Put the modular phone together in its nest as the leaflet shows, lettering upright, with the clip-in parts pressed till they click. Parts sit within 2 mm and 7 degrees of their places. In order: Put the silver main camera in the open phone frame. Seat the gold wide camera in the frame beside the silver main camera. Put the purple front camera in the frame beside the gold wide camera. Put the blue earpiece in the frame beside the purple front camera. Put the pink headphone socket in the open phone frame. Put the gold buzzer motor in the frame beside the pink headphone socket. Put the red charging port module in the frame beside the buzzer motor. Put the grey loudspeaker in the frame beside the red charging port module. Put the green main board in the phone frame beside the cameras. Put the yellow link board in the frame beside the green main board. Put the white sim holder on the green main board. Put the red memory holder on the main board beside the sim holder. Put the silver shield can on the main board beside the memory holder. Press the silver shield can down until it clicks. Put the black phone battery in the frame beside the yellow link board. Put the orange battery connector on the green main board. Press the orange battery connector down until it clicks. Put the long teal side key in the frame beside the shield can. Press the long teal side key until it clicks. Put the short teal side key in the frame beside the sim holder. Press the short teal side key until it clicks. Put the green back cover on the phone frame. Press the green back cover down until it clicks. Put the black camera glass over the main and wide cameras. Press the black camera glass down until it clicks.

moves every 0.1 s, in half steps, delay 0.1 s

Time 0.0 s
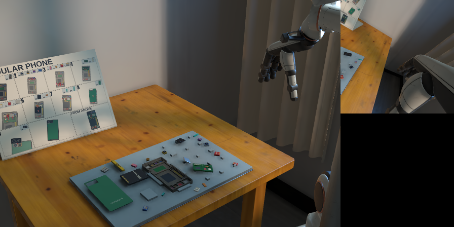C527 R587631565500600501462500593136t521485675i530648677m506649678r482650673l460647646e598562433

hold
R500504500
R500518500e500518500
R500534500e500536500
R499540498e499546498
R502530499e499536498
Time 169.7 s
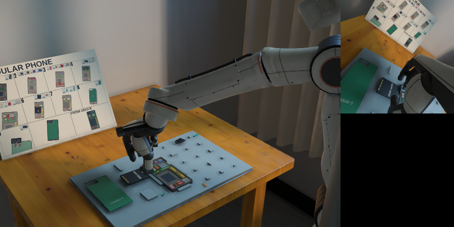C527 R475674516501600501451500587031t522530657i523603659m509561606r486557593l470555585e583571452

hold
hold
hold
R495508497
R490518493
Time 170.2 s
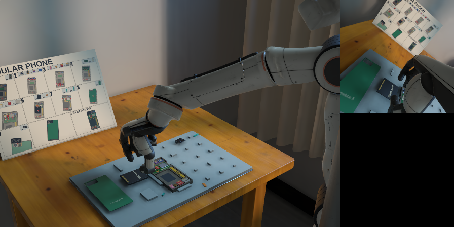C527 R474674515500600501445499583030t522530657i523603659m509561606r486557593l470555585e585571451

R487528491
R489534491
R494528493
R499518498
R502506499
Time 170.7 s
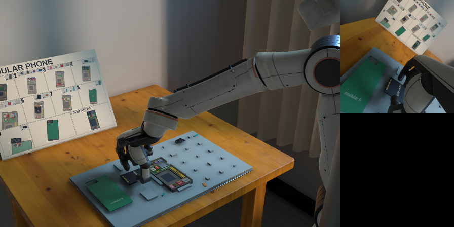C527 R471682514500600501445499583030t522530657i523603659m509561606r486557593l470555585e580572453

R502504501
hold
hold
Rt501503497i500497497
Rt501505497i500495497
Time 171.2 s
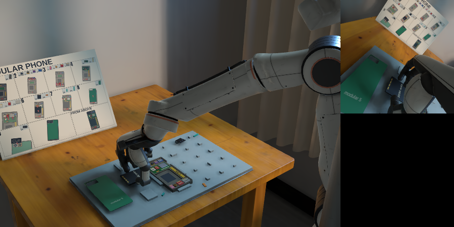C527 R471683514500600501445499583031t522530657i523603659m509561606r486557593l470555585e579572453

hold
Rt500499502i500499500
Rt500501501i501497499m500500498r499500499l501500499
Rt500504500i501495498m500500495r499500496l501501496
Rt500506499i501494498
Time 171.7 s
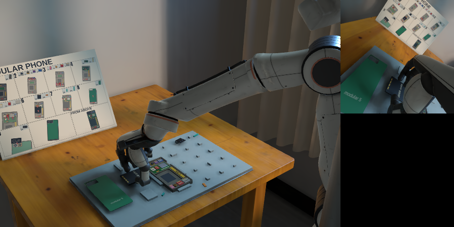C527 R471683514499600501445499583028t523532656i523600657m509562605r486557593l470555585e579572453

Rm500500495r500500496l501501496
Rt501506498m500500495r500501496l501501496
Rr500501496
Rm500500496r500501496l500501497
R502498499m500500496r500501496l500501497
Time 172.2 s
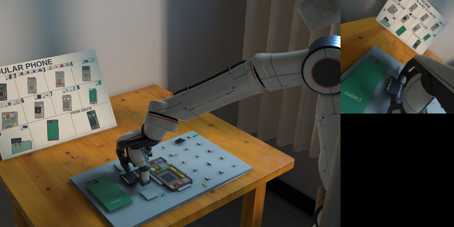C527 R471683514500600501445499583028t523532656i524599656m509562597r486558586l470557578e579572453

R502492499
R504486499500502500500m500500496r500501496l500501497
R506478500498508501500
R513472500498518501500m500501497r500502498l500501498
R525472499496536501500
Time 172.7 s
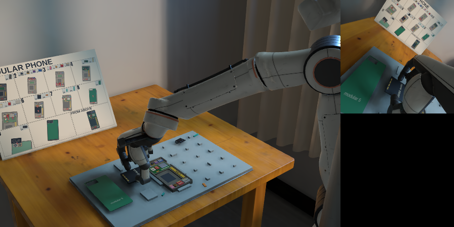C527 R472680514499600500447500585028t524532656i524599656m509562591r486559581l469559574e580572453

R535478500494554502500m500502498r499502499
R546486501494568502500
R552490499494576502500
R552494499493578504500
R552498499493580504500
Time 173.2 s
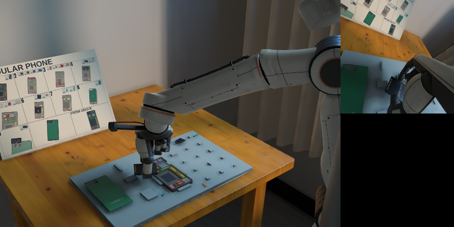C527 R481675514495600496496503600029t524532656i524599656m509564589r485561580l469559573e582572451

R554502499495578504500
R551502498497576503500
R549502498497572503500
R543500498499562502500
R530500497498544501500
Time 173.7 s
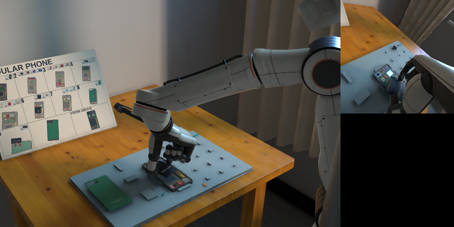C527 R494675513485599499563510577029t524532656i524599656m509564589r485561580l469559573e578573452

R518502499498528501500
R508500500
hold
R502498499499500498500
hold
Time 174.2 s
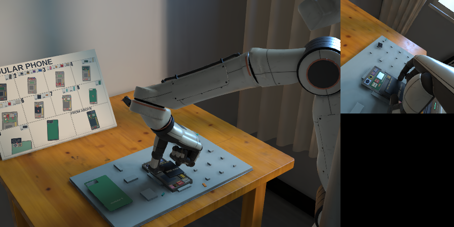C527 R498675513483599502579512561029t524532656i524599656m509564589r485561580l469559573e577573453

hold
R501506504t500507498i501495499
R498512509
R495520512
R495524510
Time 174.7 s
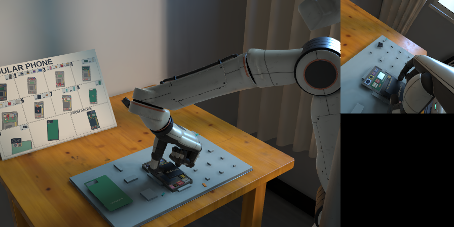C527 R498677514484599502579511560028t523532656i524600657m509564589r485561580l469559573e575574454

R495522506
R499514502
R500506500
R502502499
R504500499
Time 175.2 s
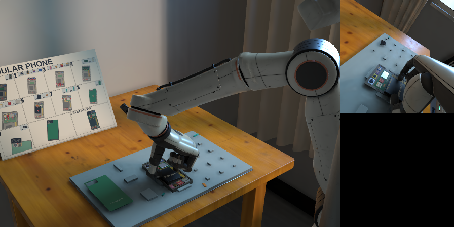C527 R497682516484599502579511560028t523533656i524600657m509564589r485561580l469559573e572575456

R506500498
R508500498
R508498498502500499500
R503500497510502493500
R499502496517502487500t500505498i500496499
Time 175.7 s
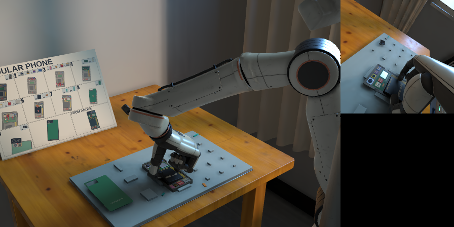C527 R498682515484599503579511560028t523533656i524600657m509564589r485561580l469559573e573574455

R495502497512502490500t500502499i500498499
R498500499505500496500t500499501i500501500
Rt499499503
R502498501500500500500
R502494501t499499501
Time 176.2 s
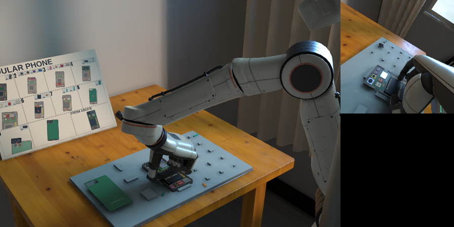C527 R497682515491599511580501560028t523533656i524601657m509564589r485561580l469559573e569576455

R504488499499500498500t500499501
R505478494494500495500t500499500i500501500m500499502r500499501l500499501
R507472490489500491500t501500498m500499508r500497504l501497504
R509476489486500489500i499501500m500497510r500497509l500498504
R510486491486500489500m500498510l501498507
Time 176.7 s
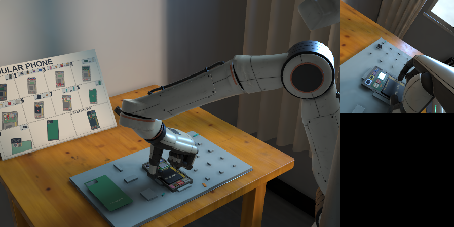C527 R498678514495600507580500560029t523532658i524602657m509563592r486559581l469558574e569576455

R507492494490500493500m500500508
Rm500501506r500500503l501500504
Rr500500503l501500502
Rr500500503l501500502
R502500499500502500500m500500501r500500503l501500502
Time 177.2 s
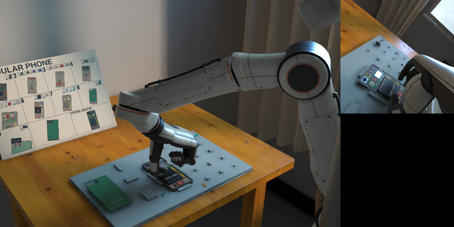C527 R500676512500600500580500560029t523532656i523602657m509562605r486558591l469556582e568576456

R502500499500508500500l500500502
R502498499501516502500
R499496498501532502500
R498496499499546502500
R498500501499556502500
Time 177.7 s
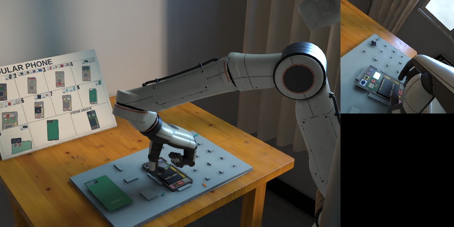C527 R500676512499600500588501548029t523532656i523602657m509562605r486558593l469556584e565577457

R498498501499566502500
R497498497499568502500
R496498499499570502500
R498498499499568504500
R498498499499568504500
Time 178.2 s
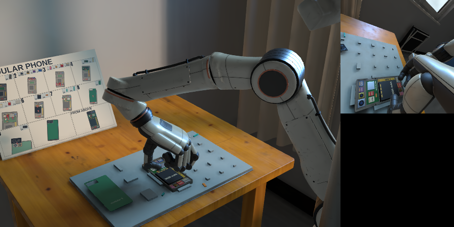C527 R498676512497600501599503490029t523532656i523602657m509562605r486558593l469556584e556583466

R497496497499570504500
R497496497499568504500
R499496498499560504500
R499496498501552504500
R499496498501536504500
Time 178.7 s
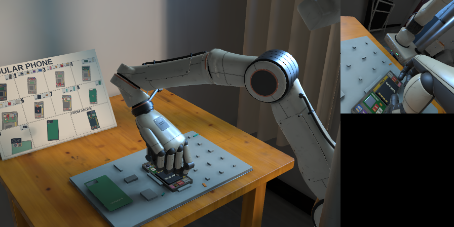C527 R497676511496600505574506433029t523532656i523602657m509562605r486558593l469556584e556586472

R499496498501522504500
R501498498499510502500
hold
R502498501
hold
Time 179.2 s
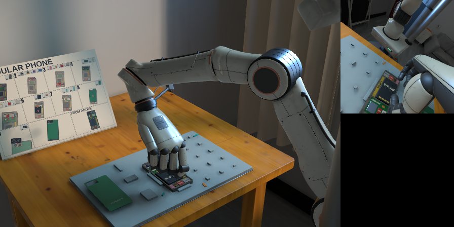C527 R496675511496600506559507420029t523532656i523602657m509562605r486558593l469556584e558585473

R504500501
R509506502
R512512507
R515520508
R515524508
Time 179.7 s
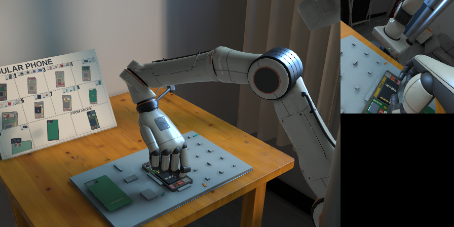C527 R498677512495600506560507420029t523532656i523602657m509562605r486558593l469556584e558585474

R509520504
R504514501
R502508499
hold
R501500502
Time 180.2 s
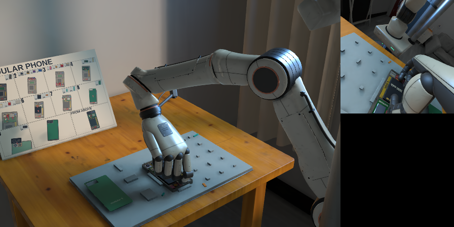C527 R499682513495600506560507420029t523532656i523602657m509562605r486558593l469556584e558586475

R499498504
R497498503
R497498503
hold
R502498499
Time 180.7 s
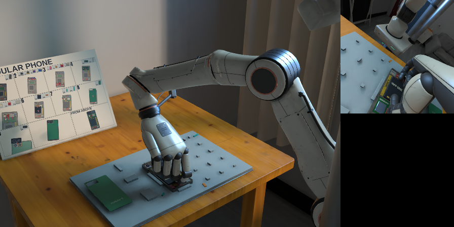C527 R498682514495600506560507420029t523532656i523602657m509562605r486558593l469556584e557586475

hold
hold
R504492499
R501484498
R494476495498502499500
R489474491494502495500
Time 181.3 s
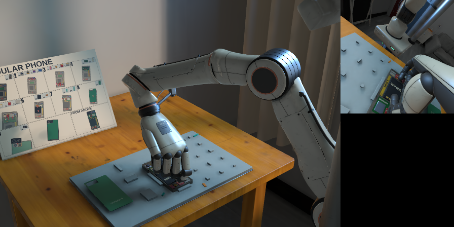C527 R498680514495600505560507420029t523532656i523602657m509562605r486558593l469556584e557586475

R486480489492500494500
R487488491494498495500
R492494494497500497500
hold
R502498499
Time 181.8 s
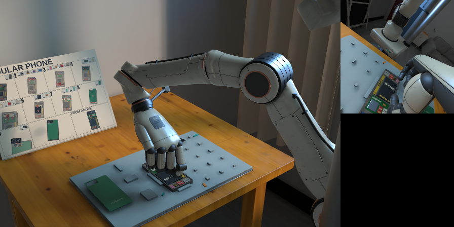C527 R495677512499600501559501420029t523532656i523602657m509562605r486558593l469556584e554589477

hold
R504498499t500502499i501497500
R510498497500502500500t501507499i501491500
R521498494500506500500t501511499i502488500
R538498489500512500500i501489499
R554500484500518500500t500509499
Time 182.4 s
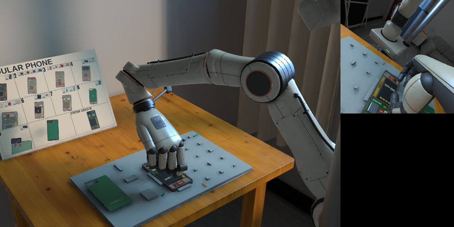C527 R497677511500600501558501418018t524538655i524594657m509562605r486558593l469556584e555588476

R570498482498524501500t499500500i500499500
R577498480498526501500t500496499i501498499m500500499r500500499l501500499
R572498481500524500500t500496500i500498500m499500500r500499500l501500500
R561498482500522500500t500504500i500497500
R544498487498516501500t500506501m500500501r500500501
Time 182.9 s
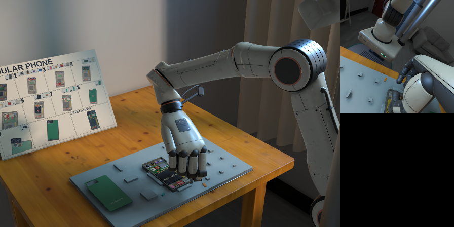C527 R515677507499600501539502408013t524541654i525587656m509562605r486557593l470556584e570578470

R529498492498510499500t500503500
R512498497t501503499i501496499m500500498r500501498l500500499
R504500499t500499500i500499500m500501500r501500500l500499500
Rt500502499i500498499m500500499r500500499
Rt500501500i499501500m500500502r500500501
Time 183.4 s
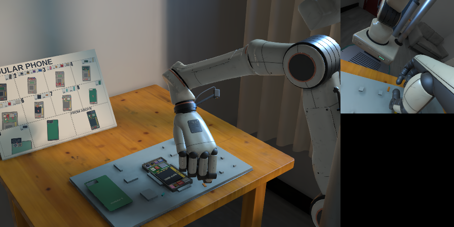C527 R521677505499600501531501405005t524547654i526584656m509562604r486557593l470556584e575576467

R502500501m500500501
R509506504
R516516504
R518528505
R516534506
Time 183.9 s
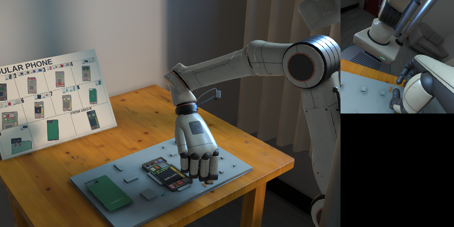C527 R522679505500600500532501405005t524548654i525586656m509562605r486557594l470555584e575576468

R511526503
R504516501
R502508499
R502504499
hold
